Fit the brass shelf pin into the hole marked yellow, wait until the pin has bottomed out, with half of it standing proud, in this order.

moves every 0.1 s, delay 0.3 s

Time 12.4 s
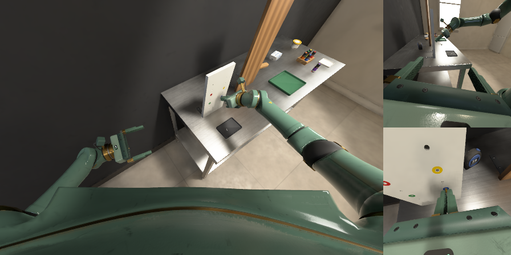C560 R548638379456564563582500558004e598589277 L457626311591506540539518410110e397596222

R505484493
R504470494
R500463499
R496464504
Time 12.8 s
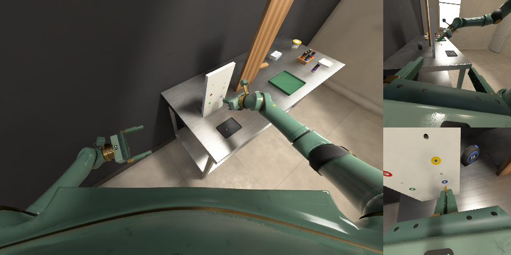C559 R550638375456564563582500557004e601589274 L457626311591506540539518410110e396596222

R495477508
R495492507
R495499505
R497499503
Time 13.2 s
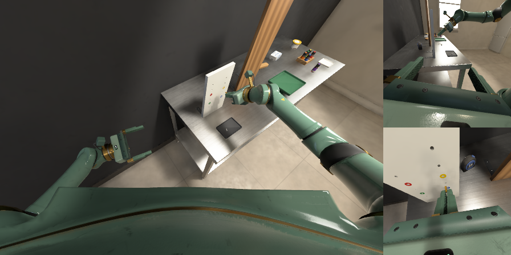C559 R551624375456564563582500557004e606585275 L457626311591506540539518410110e396596222

R499499502
hold
hold
hold
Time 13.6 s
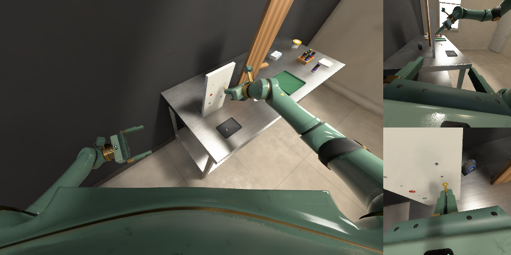C559 R549622377456564563582500557004e605584277 L457626311591506540539518410110e396596222

hold
R499500500
R498500501501501501500
R498500502
R498500503
R498499503500501500500
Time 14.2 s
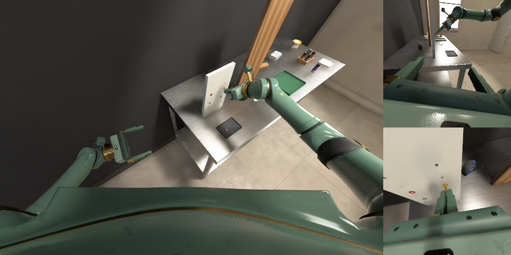C559 R549622378456564563582500557004e604584278 L457626311591506540539518410110e396596222

R497500503
R498500502
R499500501
R499499502
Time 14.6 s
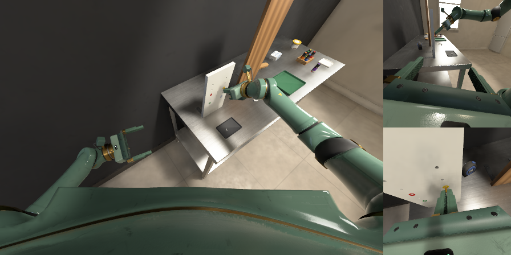C559 R548622379456563564583500556004e603584278 L457626311591506540539518410110e396596222

R498499502499500499500
R498499502500499499500 L499500500
R498500502502499501500
R498501501
R498500501501501501500
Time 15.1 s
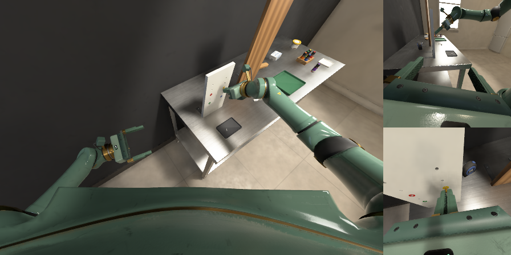C559 R548622379457564563583500556004e603584279 L457626311591506540539518410110e396596223

R498500501500502500500
R498499501498501499500
hold
R498500502500499500500
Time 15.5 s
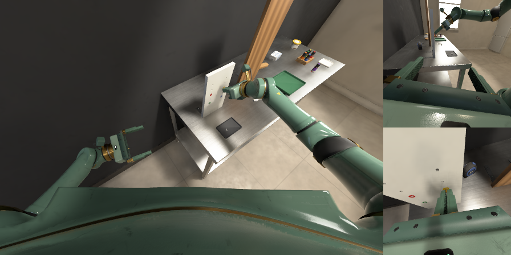C559 R547622380456563564583500556004e602585279 L456626311591506540539518410110e396596223

R498500501502499501500
hold
hold
R499500500
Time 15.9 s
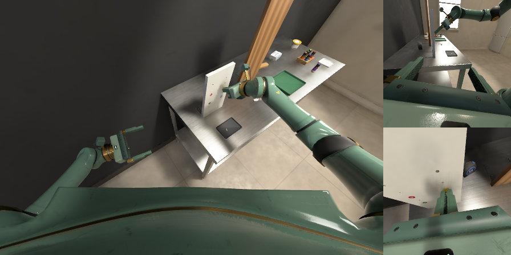C559 R547622380457564563583500556004e602584280 L456626311591506540539518410110e396596222

R499500500500500500526
hold
R498500499
hold
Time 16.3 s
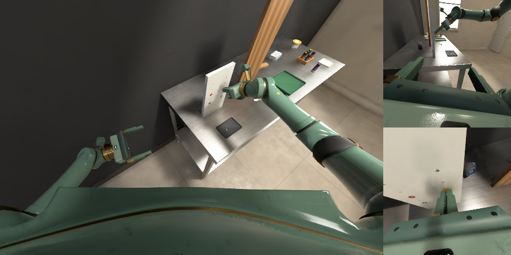C559 R547622380457563564583500556004e602584279 L456626311591506540539518410110e396596222

R499500498500500500506
R503500494
R509499488500500500512
R516496479
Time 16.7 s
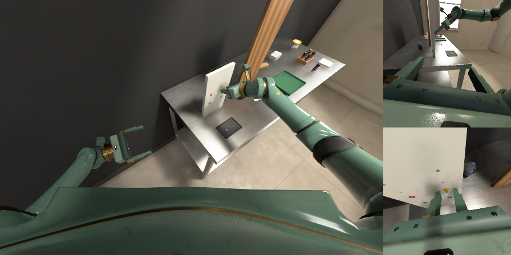C559 R547622380457563564583500556029e602584279 L456626311591506540539518410110e396596222

R521493472500500500508
R522490469
R521488471
R517488477
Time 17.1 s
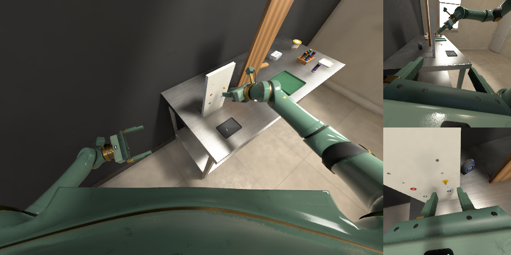C559 R551621373457563564583500556055e607585275 L456626311591506540539518410110e396596222

R512491483
R506495491
hold
hold
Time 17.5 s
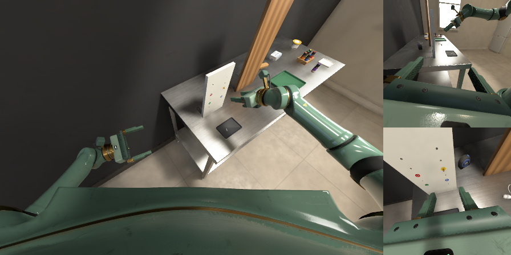C559 R559616362457563564583500556055e618582265 L456626311591506540539518410110e396596222

hold
hold
hold
hold
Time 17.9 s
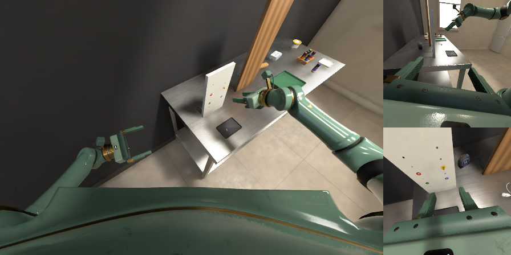C559 R560616361457563564583500556055e620580262 L456626311591506540539518410110e396596222

hold
hold
hold
hold
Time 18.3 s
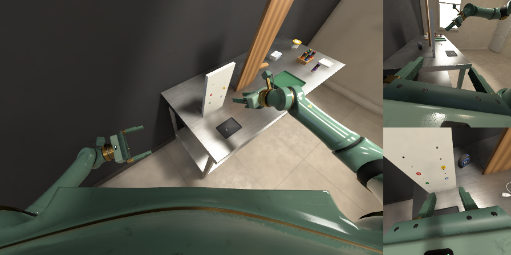C559 R560616361457563564583500556055e620580263 L456626311591506540539518410110e396596222

hold
hold
hold
hold
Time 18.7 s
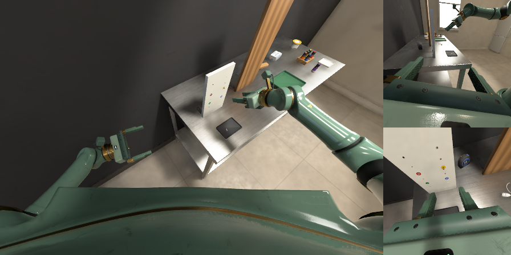C559 R560616361457563564583500556055e620580263 L456626311591506540539518410110e396596222

hold
hold
hold
hold
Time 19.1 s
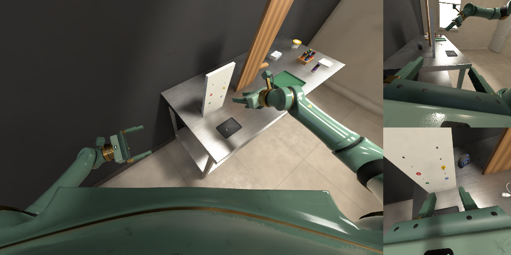C559 R560616361457563564583500556055e620580263 L456626311591506540539518410110e396596222

done
